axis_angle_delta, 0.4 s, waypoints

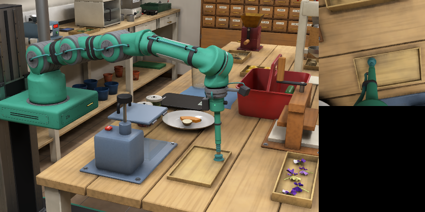R 839 -194 5, 9 -2 -100, -1 -100 2, 0. Camera 1154 -1427 612, -37 87 -32, 92 39 0

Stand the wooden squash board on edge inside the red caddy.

position: -0.3 0.4 2.4; rotation: 0.26 -0.96 -0.06 0.9
